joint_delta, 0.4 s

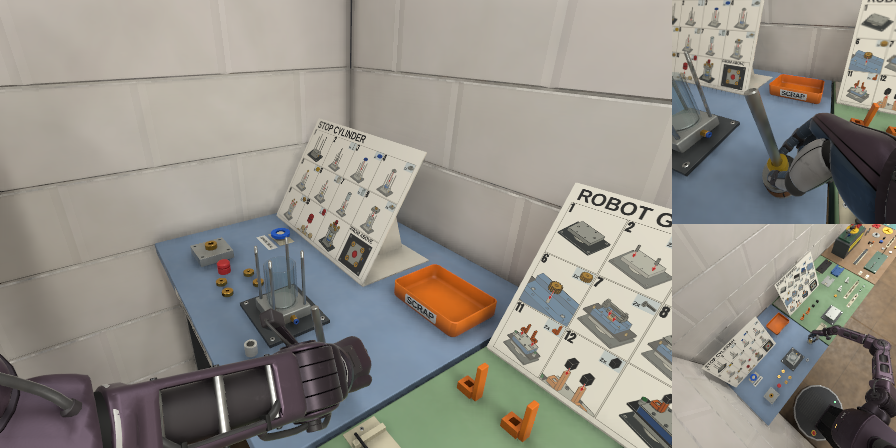R joints 29 69 -50 81 121 -34 -13, 487 -319 893, -2 60 -80, 100 3 -1, 9, tips 12 24 104, 14 55 105, 6 37 55, -8 34 50, -18 33 45. Torso joints 723. Base. Camera 278 -690 1328, 47 77 -44, 85 -52 -1

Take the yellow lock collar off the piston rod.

R611537367659044537900491t503520493i502481493m500501498r500501498l500501498 B500500500
